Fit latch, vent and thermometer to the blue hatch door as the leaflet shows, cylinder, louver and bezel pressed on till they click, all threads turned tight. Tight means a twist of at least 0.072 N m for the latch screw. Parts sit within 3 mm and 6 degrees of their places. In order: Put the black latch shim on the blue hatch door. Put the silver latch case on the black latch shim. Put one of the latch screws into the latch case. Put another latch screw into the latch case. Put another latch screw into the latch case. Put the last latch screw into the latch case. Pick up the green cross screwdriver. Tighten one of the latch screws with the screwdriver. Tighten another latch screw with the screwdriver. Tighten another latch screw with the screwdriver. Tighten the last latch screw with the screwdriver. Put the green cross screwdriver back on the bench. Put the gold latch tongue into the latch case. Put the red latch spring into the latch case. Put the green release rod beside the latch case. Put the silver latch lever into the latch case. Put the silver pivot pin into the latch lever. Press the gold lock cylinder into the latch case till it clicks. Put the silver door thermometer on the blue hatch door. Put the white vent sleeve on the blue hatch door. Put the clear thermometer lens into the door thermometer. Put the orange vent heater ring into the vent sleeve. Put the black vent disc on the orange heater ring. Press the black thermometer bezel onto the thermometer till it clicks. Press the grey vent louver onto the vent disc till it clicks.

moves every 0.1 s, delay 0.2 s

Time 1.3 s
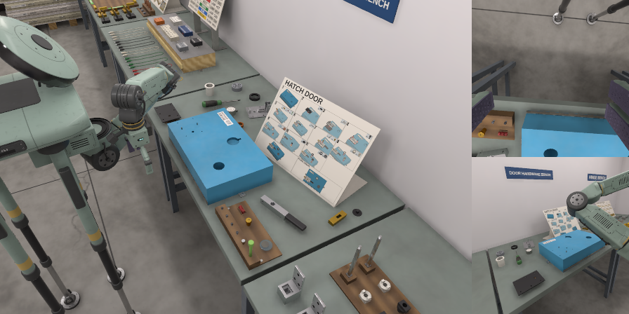C542 R427700468500600500449500586120e437671552

hold
R500497500
R500490500e500491500
R500484500e500483500
R500483500e500481501
R500488500e500487501
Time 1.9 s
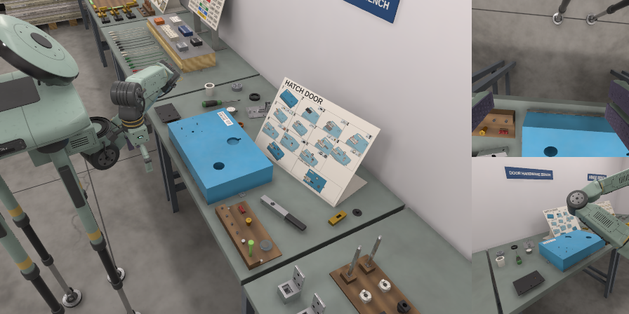C542 R427696468500600500449500586120e437667552

hold
hold
hold
B506497496
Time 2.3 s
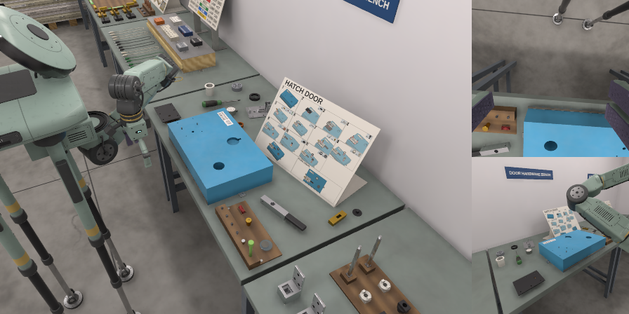C542 R427693468500600500449500586120e437664552

B517489488
B529482479
B535478475
B531481478
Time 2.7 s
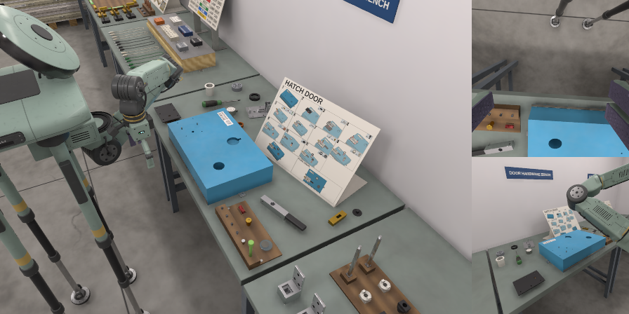C542 R435692465500600500452500588120e448664548

B518489487
hold
hold
hold
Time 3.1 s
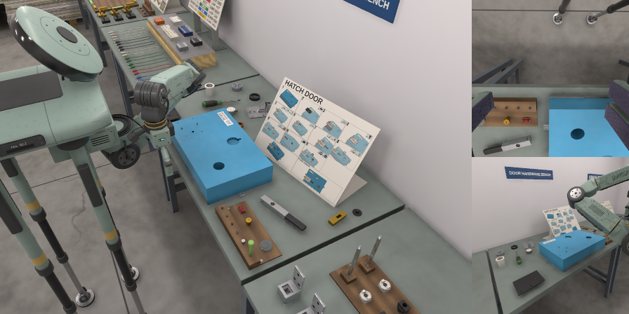C542 R446693460500600500456500590120e462664543

hold
hold
hold
R498503509500497500492
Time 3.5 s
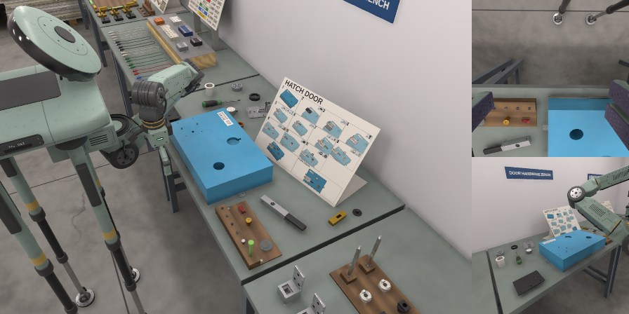C542 R445693460500600500456500590120e461664543

R497507520500494500500
R495512534500491500500
R493516546500488500500
R492518552500485500500
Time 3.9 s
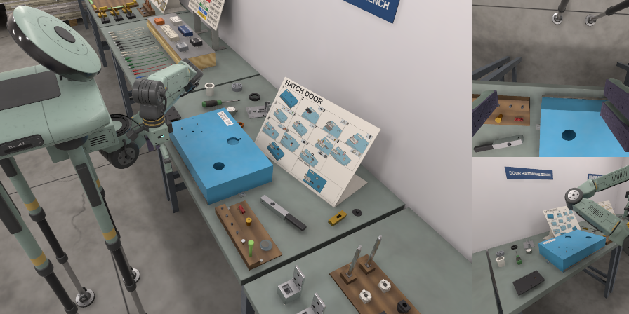C542 R443696468500600500448500586112e457668551

R491518553501485501500
R491519554501485501500e452535546
R492519553501485500500e428525545
R491519554501484500500e405519541
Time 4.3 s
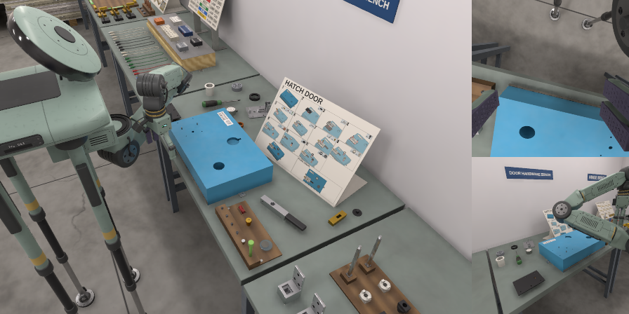C542 R440704491500600499431501572112e441684572

R491518553501485501500e396514527
R492519555501484501500e393515513
R491519556501484500500e394513498
R491518555501485500500e403508485
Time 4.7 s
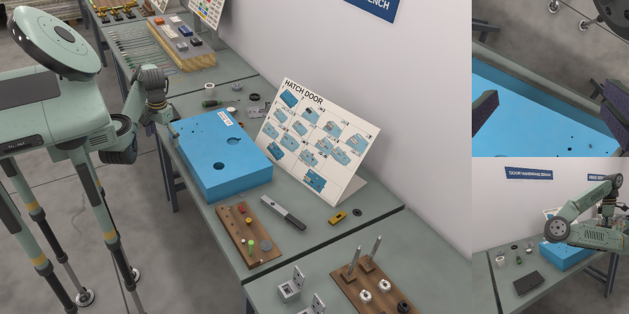C542 R437711512500600499417500556112e409691585

R491518555501484500500e411501474
R491519556501484500500e420494466
R491519555502485500500e433482460
R491519556502484500500e445471456
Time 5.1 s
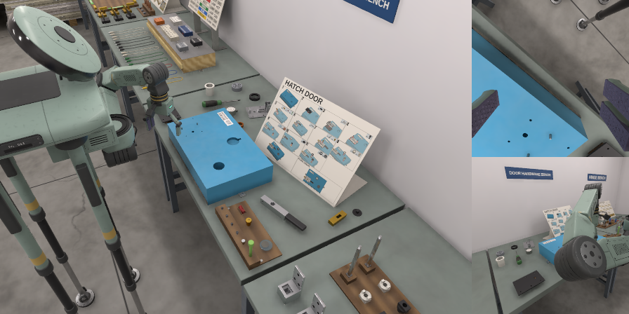C542 R433720536499600498406500535112e366696580

R492518555502484499500e461468459
R491519557502484499500e475481472
R491519557501485500500e489499490
R492519557501484500500e496507499
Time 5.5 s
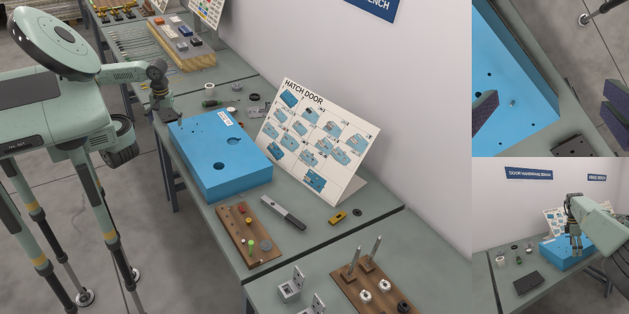C542 R429729563500600499400500508112e341685561

R492519556502484500500e499510503
R491519556502484500500e501510505
R492519556502485500500e504508507
R492520556502484500500e506507508
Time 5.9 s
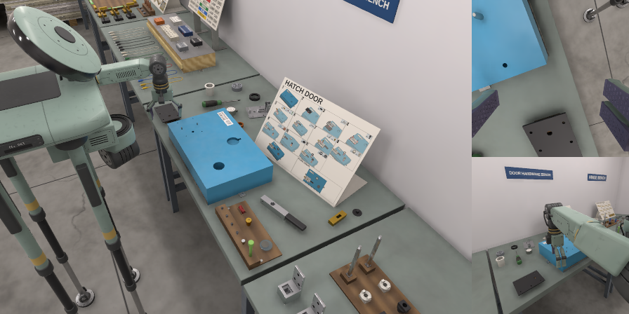C542 R426738587500600499401500485112e340689562

R492519554501485500500
R493516546501487500500
R495513537502490501500
R497509527502493501500
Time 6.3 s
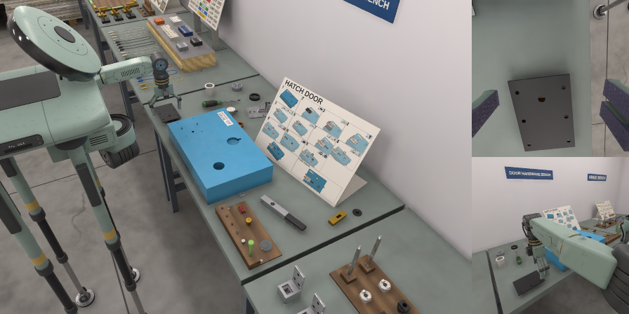C542 R422746610501600498407500464112e343693566

R499506517501495500500
R499503509
hold
hold
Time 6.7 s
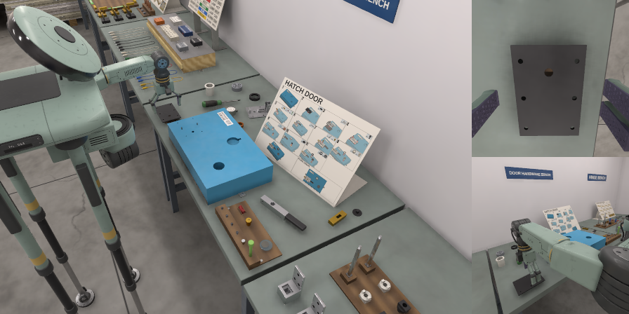C542 R421749618500600499410500456112e346694568

hold
R501507500
R502514500
R502517500500499500500
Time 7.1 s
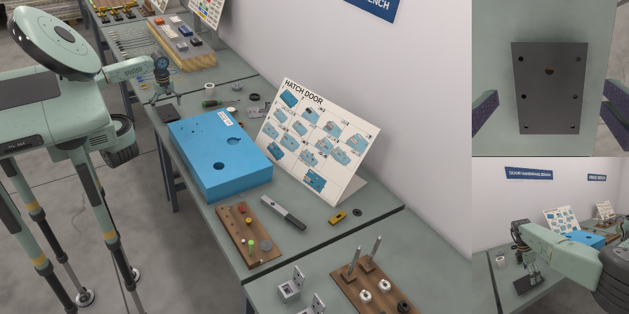C542 R421750618500600500410500456112e346694568

R501515500
R500511499
R500508499
R500505500
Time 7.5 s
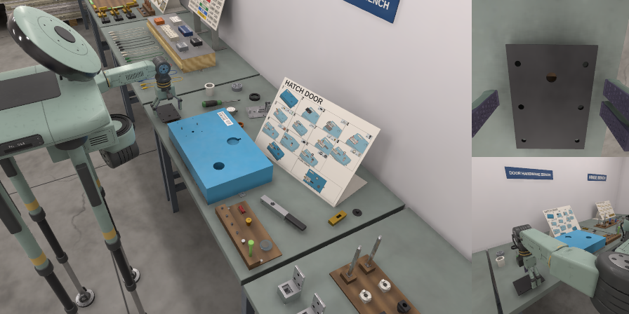C542 R422756618500600500411500455112e346697569

hold
hold
R500499500501500500472
hold
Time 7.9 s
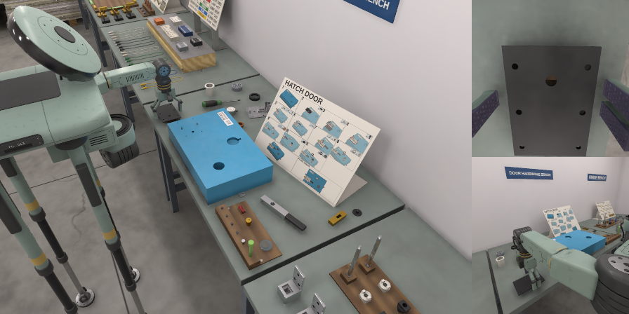C542 R422757618500600500411500455112e346698569

R500500500500500500500
hold
hold
hold
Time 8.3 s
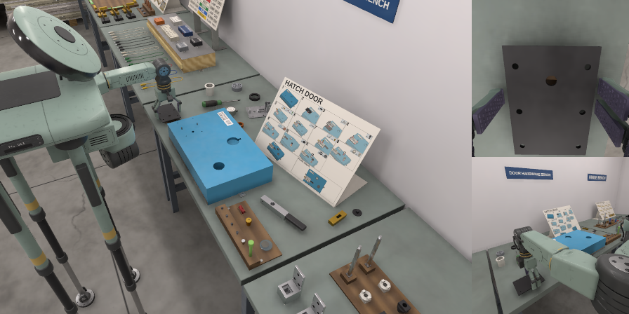C542 R422757618500600500411500455098e345698569

hold
hold
R500498500
R500491500
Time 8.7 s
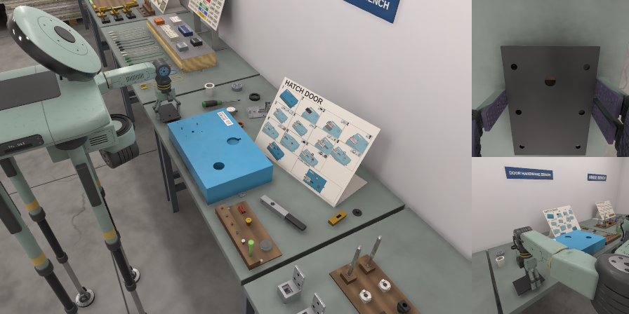C542 R422757618500600500411500455093e346698569

R500484500
R499483500
R500485500
R500492500
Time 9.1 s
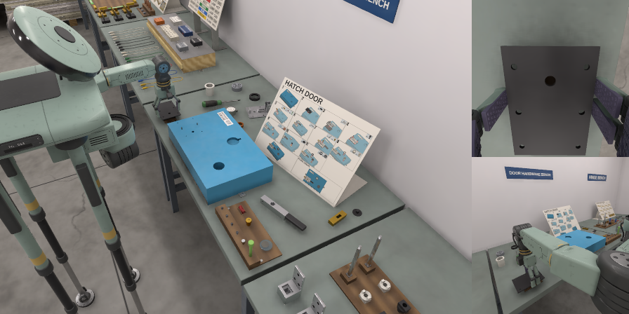C542 R422752618500600500411500455093e346695569

hold
R500500500
hold
R500498500
R500491500
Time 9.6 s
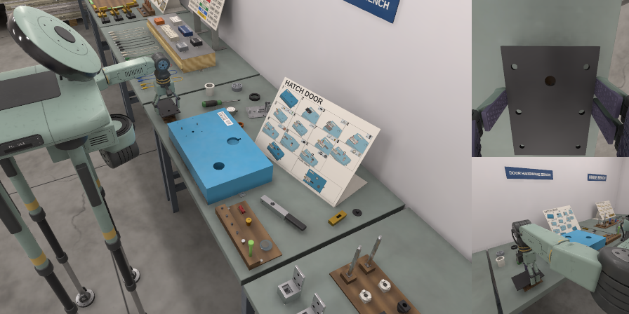C542 R422750618500600500411500455093e346694568

R502482498
R507470490
R512465480
R521473467
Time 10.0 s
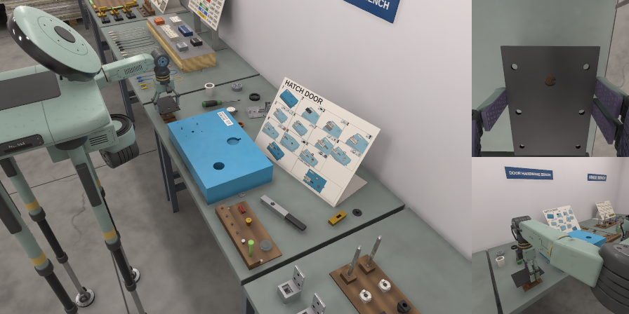C542 R423742616500600500411500455093e347690568

R527485458
R529494455
R530498454
R530499453
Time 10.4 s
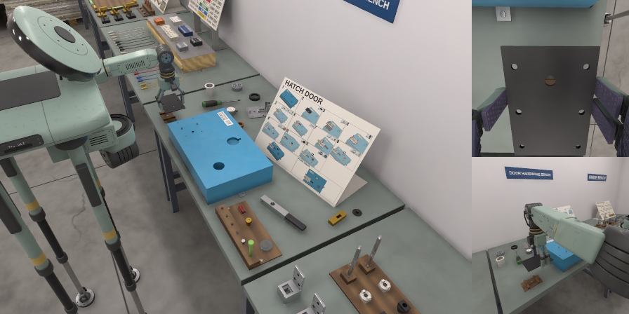C542 R433734599500600501411500455093e349684568

R531498452499501500500
R531498453
R530499454
R524499462e521501512
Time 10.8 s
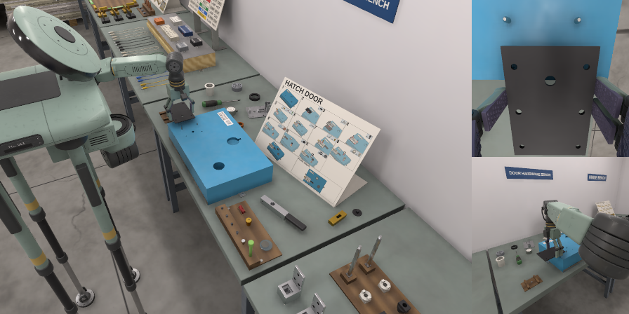C542 R447733578499600501410500456093e357679571

R518499471e518508513
R513500480
R509500487
R504499493
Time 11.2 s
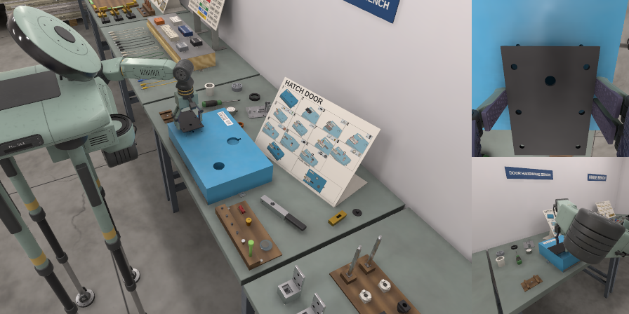C542 R455733565499600501410500456093e366679575

R501499498
hold
hold
hold
